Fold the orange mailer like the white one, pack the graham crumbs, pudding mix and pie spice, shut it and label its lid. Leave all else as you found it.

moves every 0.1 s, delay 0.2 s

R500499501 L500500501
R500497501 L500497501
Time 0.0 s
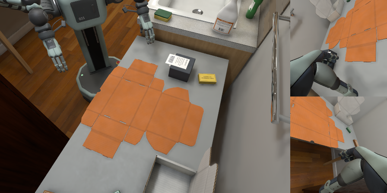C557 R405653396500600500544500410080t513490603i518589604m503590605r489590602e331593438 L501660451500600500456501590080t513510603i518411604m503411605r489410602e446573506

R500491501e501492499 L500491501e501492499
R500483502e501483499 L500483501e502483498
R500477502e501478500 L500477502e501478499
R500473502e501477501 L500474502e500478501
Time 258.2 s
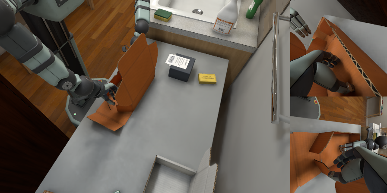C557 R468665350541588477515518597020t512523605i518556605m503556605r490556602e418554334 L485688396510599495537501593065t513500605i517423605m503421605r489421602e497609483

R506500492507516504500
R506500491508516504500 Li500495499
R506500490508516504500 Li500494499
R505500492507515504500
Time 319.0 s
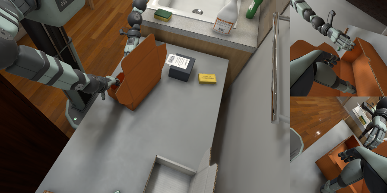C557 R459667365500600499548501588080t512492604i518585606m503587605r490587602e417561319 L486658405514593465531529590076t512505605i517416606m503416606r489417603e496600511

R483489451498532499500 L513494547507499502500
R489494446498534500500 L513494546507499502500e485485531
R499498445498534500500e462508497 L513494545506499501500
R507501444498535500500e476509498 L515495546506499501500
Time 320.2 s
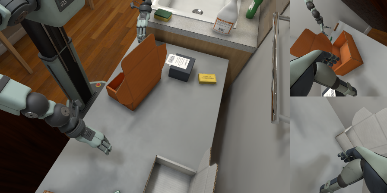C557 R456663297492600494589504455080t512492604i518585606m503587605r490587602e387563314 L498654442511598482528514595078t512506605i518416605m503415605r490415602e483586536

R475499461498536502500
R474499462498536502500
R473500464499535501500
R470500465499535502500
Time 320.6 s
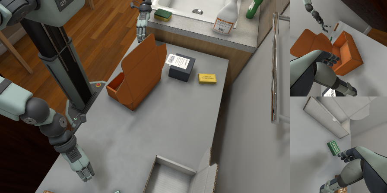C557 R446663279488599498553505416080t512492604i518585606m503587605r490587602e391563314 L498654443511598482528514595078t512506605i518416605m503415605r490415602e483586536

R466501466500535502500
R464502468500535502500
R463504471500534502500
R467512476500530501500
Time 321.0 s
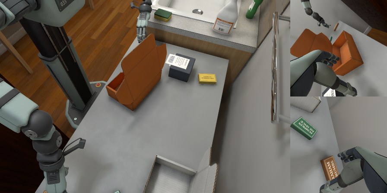C557 R429664262486599507496506400080t512492604i518585606m503587605r490587602e398566314 L498653443511598482528514595078t512506605i518416605m503415605r490415602e483586536

R474519481500523501500
R485513490500513501500
R496503498
hold
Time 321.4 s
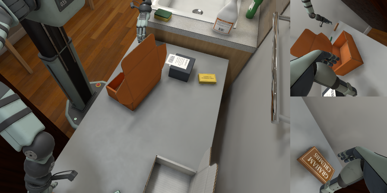C557 R421670255487599511468507406080t512492604i518585606m503587605r490587602e405574314 L498654442511598482528514595078t512506605i518416605m503415605r490415602e483586537

hold
hold
hold
R499499500
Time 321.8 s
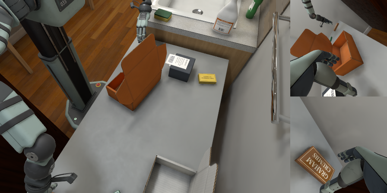C557 R421670256487599511468507406080t512492604i518585606m503587605r490587602e405574314 L498653443511598482528514595078t512506605i518416605m503415605r490415602e483586537

R499499500
hold
hold
R501513500500496500500
R503526498500493500500
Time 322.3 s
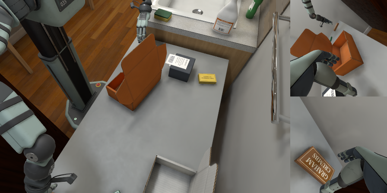C557 R420670255487599511468507406080t512492604i518585606m503587605r490587602e405574314 L498654443511598482528514595078t512506605i518416605m503415605r490415602e483586537

R503528499500494500500
R501525500499496500500
R499523500
R500520501
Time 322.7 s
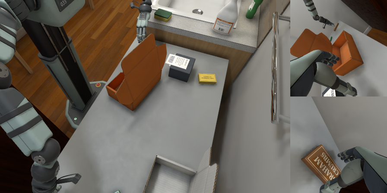C557 R422682254486598510476506403080t512492604i518585606m503587605r490587602e410582315 L498654442511598482528514595078t512506605i518416605m503415605r490415602e483586536

R500512502
hold
hold
hold
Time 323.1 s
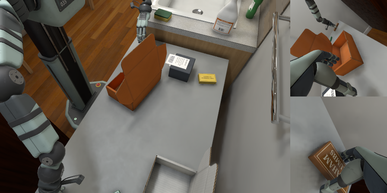C557 R422688254486599510476506403080t512492604i518585606m503587605r490587602e412588316 L498654443511598482528514595078t512506605i518416605m503415605r490415602e483586537

hold
Rt500504501i500501500m500498500r500498500
Rt500507501i500498500m500495500r500495500
hold
Rt500505500i500497500m500495500r500495500
Rt500503500i500496500m500495500r500495500
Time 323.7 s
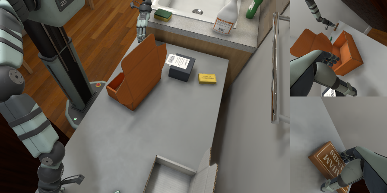C557 R422688254486599510476506403071t513498605i518583606m503582605r490583602e412588316 L498654443511598482528514595078t512506605i518416605m503415605r490415602e483586537

Rt500503500m500495500r500495500
Rt500504500i500497500m500495500r500495500
Ri500497500m500495500r500495500
Rt500503500i500497500m500495500r500495500
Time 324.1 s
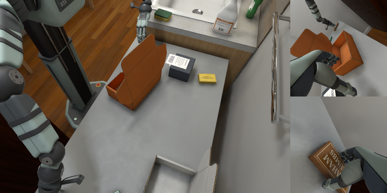C557 R422688254486599510476506403062t513503605i518578606m503576605r490576602e412588316 L498654443511598482528514595078t512506605i518416605m503415605r490415602e483586537

R499499501t500503500i500497500m500495500r500495500
Rt500503500i500497500m500495500r500495500
Rt500499500i500497500m500500499r500495500
Ri500497500m500501500r500501500
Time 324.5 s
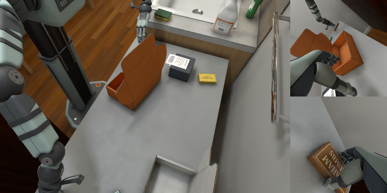C557 R422688254486599510476506403057t513504605i518575606m503572605r490572602e412588316 L498654443511598482528514595078t512506605i518416605m503415605r490415602e483586537

Ri500497500r500501500
Rt500499500i500497500
Ri500497500
Rt500501500i500501500
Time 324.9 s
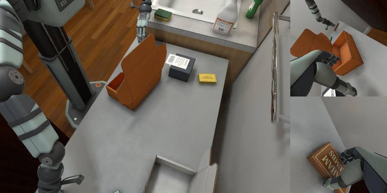C557 R422688254486599510476506403057t513502605i517572606m503573605r490572602e412588316 L498654443511598482528514595078t512506605i518416605m503415605r490415602e483586537

Rt500506500i500499500m500498500r500499500
Rt500511500i500497500m500497500
Rt500512500i500495500m500497500r500498500
Rt500511500i500493500m500496500
Rm500495499
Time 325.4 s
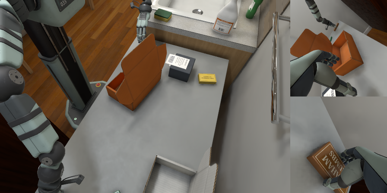C557 R422688254486599510476506403053t513505605i518571606m503571605r490571602e412588316 L498654443511598482528514595078t512506605i518416605m503415605r490415602e483586537

Ri500493499
Rm500496499r500498500
Rt500511500
R499496501
R499481501
R500466502
R504462508500496500500
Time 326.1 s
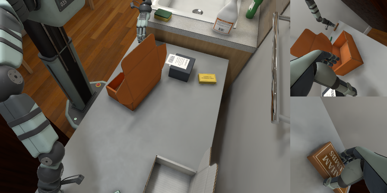C557 R422685254486599510476506403053t513505605i518571605m503571605r490571602e411585315 L498654442511598482528514595078t512506605i518416605m503415605r490415602e483586537

R508465516500490500500e476468496
R517472529501479500500
R526478540501469500500
R530481546500465500500
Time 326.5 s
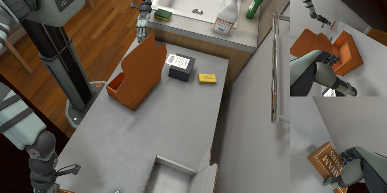C557 R426670261485599507493507400053t513505605i518571605m503571605r490571602e400570313 L498654443511598482528514595078t512506605i518416605m503415605r490415602e483586537

R529484548500464500500
R526487546500464500500
R523490543501464500500e481495501
R520493540501465500500e481498501
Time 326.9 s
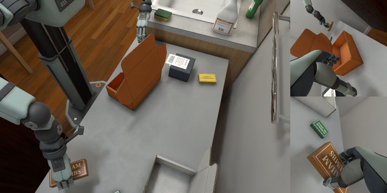C557 R439663281483598497547506412053t513505605i518571605m503571605r490571602e389562314 L498654443511598482528514595078t512506605i518416605m503415605r490415602e483586537

R518495539501465500500
R516496540500464500500
R515496540500464500500
R514497540501464500500e497498501
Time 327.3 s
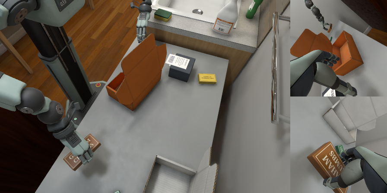C557 R448661300487598488589506455053t513505605i518571605m503571605r490571602e383561315 L498654443511598482528514595078t512506605i518416605m503415605r490415602e483586536

R512497542501464500500e499500500
R509498549500464499500
R506498555500464499500
R503499558500464500500
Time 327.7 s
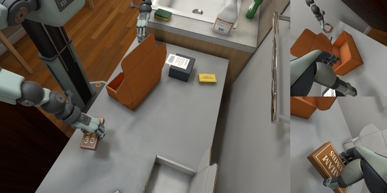C557 R454660321495598483599506509053t513505605i518571605m503571605r490571602e383560315 L498653443511598482528514595078t512506605i518416605m503415605r490415602e483586536

R502499559500465500500e520498500
R503499559500465500500e529498501
R507499557501466500500e540495503
R516499553501475501500e552495507
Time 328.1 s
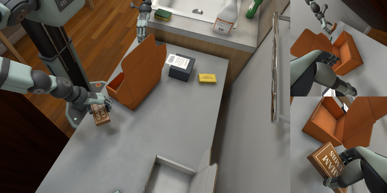C557 R455660344504598482584507554053t513505605i518571605m503571605r490571602e392558315 L498654443511598482528514595078t512506605i518416605m503415605r490415602e483586536

R525500552500483500500
R532500550500488500500
R537500548500491500500
R537503544500492500500
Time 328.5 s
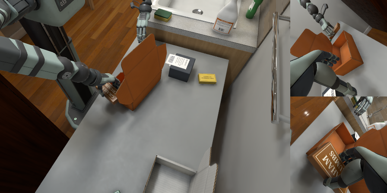C557 R468660369508598484562507578053t513505605i518571605m503571605r490571602e417556321 L498654443511598482528514595078t512506605i518416605m503415605r490415602e483586536

R532506539501493499500
R518504523501496499500
R504501506t499511499i500494500m500497500
hold
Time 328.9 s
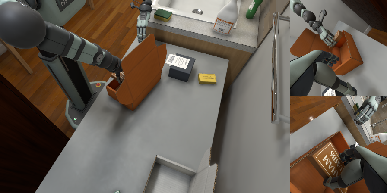C557 R480663383509599486556507583053t513505605i518571605m503571605r490571602e437558332 L498654443511598482528514595078t512506605i518416605m503415605r490415602e483586537

hold
hold
hold
hold
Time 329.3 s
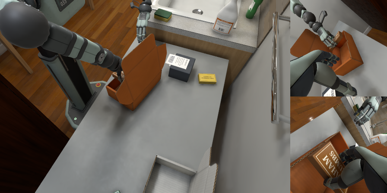C557 R479663383510599486556506583053t513505604i518571605m503571605r490571602e437558332 L498654443511598482528514595078t512506605i518416605m503415605r490415602e483586537

hold
hold
R502510496
R506521493
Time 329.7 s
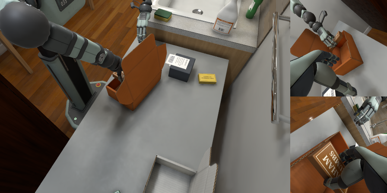C557 R479663383510599486556506583053t513505604i518571605m503571605r490571602e437558332 L498654443511598482528514595078t512506605i518416605m503415605r490415602e483586537

R506527493
R504528496
R501526498e506525501
R499523499
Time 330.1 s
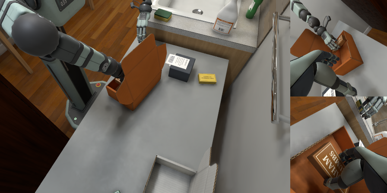C557 R482676380509599486556507583053t513505604i518571605m503571605r490571602e440567333 L498654443511598482528514595078t512506605i518416605m503415605r490415602e483586537

R499519499
R499515500
R499514500
R499513500
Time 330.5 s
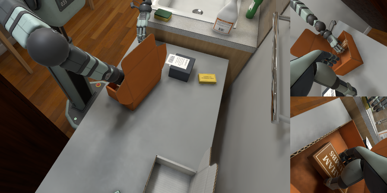C557 R482683380509599486556507583053t513505604i518571605m503571605r490571602e442575333 L498654443511598482528514595078t512506605i518416605m503415605r490415602e483586537

R498508500
hold
hold
hold
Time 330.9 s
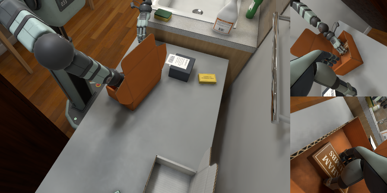C557 R482687380510599486556506583053t513505604i518571605m503571605r490571602e443579334 L498654443511598482528514595078t512506605i518416605m503415605r490415602e483586537

hold
Rt500506500i500497500m500498500r500499500
Rt500501500i500500501m500499500r500499500
R499500500t500499500i500501500m500501500r500501500
hold
Rt500499500i500501499m500502500r500502500
Ri500502500m500502500r500502500
Rt500495500i500505500m500505500r500506500
Rt500493500i500508500m500508500r500509500
Ri500507500m500508500r500508500
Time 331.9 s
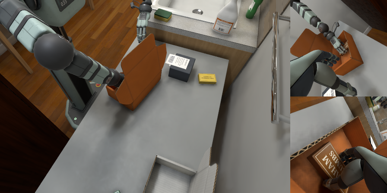C557 R482687380510599486556506583060t513501604i518575605m503574605r490574602e443579334 L498654443511598482528514595078t512506605i518416605m503415605r490415602e483586537

Rt500498500r500505500
Ri500502500
hold
hold
hold
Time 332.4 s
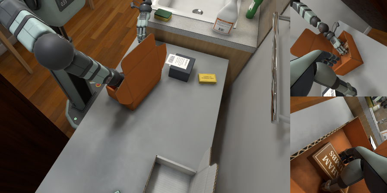C557 R482687380510599486556506583073t513496604i518582605m503582605r490582602e443579334 L498654443511598482528514595078t512506605i518416605m503415605r490415602e483586537

R499486500
R499472500
R495463502
R490460505e488469494
R486463500500501500500e482472490
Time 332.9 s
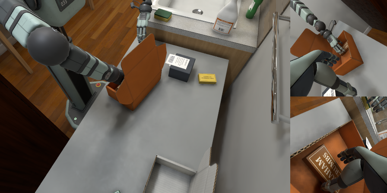C557 R482677381510599486556506583073t513496604i518582605m503582605r490582602e441570333 L498654443511598482528514595078t512506605i518416605m503415605r490415602e483586537

R481469491500503500500
R472480473500505500500
R464491458500508500500
R461496452500509500500
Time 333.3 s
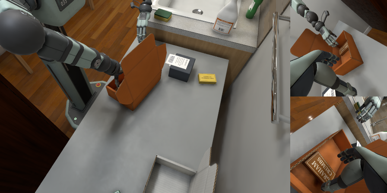C557 R471663373509598485561506579073t513496604i518582605m503582605r490582602e429559326 L498654443511598482528514595078t512506605i518416605m503415605r490415602e483586537

R462497451500510500500
R469497450500513501500e439502484
R480497449500518501500
R493498445499525500500
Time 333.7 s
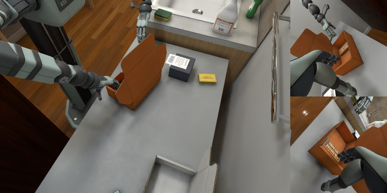C557 R457662350506599484575506566073t513496604i518582605m503582605r490582602e402558316 L497654443511598482528514595078t512506605i518416605m503415605r490415602e483586537

R503499442499531500500
R508500440500533501500
R510500439499534501500e498503499
R511499438499535500500
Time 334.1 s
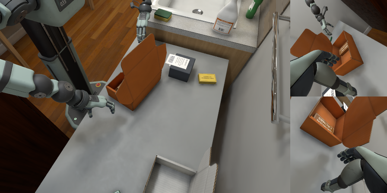C557 R457662328499599483595506531073t513496604i518582605m503582605r490582602e389560315 L498654443511598482528514595078t512506605i518416605m503415605r490415602e483586536

R510499438499534500500
R510500440499533500500
R511501440499534500500
R512501440499534500500
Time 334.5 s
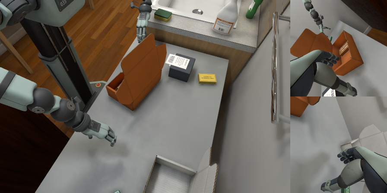C557 R463662296489598486596507473073t513496604i518582605m503582605r490582602e394561314 L498653443511598482528514595078t512506605i518416605m503415605r490415602e483586536

R512501440499534500500
R512502441499534500500
R511503442499533499500
R509511453500527499500
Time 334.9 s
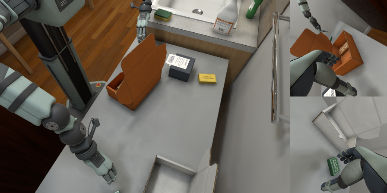C557 R468663273484598493574507433073t513496604i518582605m503582605r490582602e411565316 L498654443511598482528514595078t512506605i518416605m503415605r490415602e483586536

R506521464500520500500
R504517480499511500500
R501506494499504500500
hold
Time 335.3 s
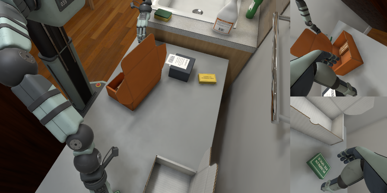C557 R472670256483598498549507413073t513496604i518582605m503582605r490582602e426581322 L498654442511598482528514595078t512506605i518416605m503415605r490415602e483586537

hold
hold
hold
hold
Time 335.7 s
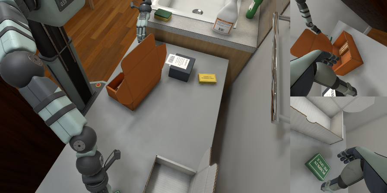C557 R471670256483598498549507413073t513496604i518582605m503582605r490582602e426581322 L498653443511598482528514595078t512506605i518416605m503415605r490415602e482586537

hold
R499498502
hold
hold
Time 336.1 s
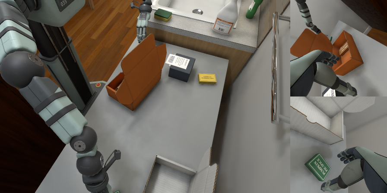C557 R471670257483598498549507413073t513496604i518582605m503582605r490582602e426581322 L498654443511598482528514595078t512506605i518416605m503415605r490415602e483586537

hold
R500513500496500498500
R501527500493501496500
R501529500495500496500
R500526500497500498500
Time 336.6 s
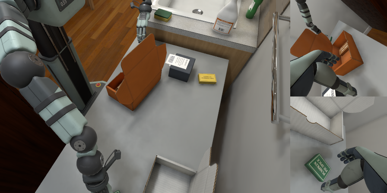C557 R471674256484599494549503413073t513496604i518582605m503582605r490582602e427586322 L498654443511598482528514595078t512506605i518416605m503415605r490415602e483586537

R499523500
R500520501
R499511502
R498503502
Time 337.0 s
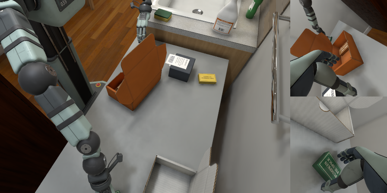C557 R472686256487599491548498412073t513496604i518582605m503582605r490582602e429599327 L498654443511598482528514595078t512506605i518416605m503415605r490415602e483586537

hold
hold
hold
hold
R499498502
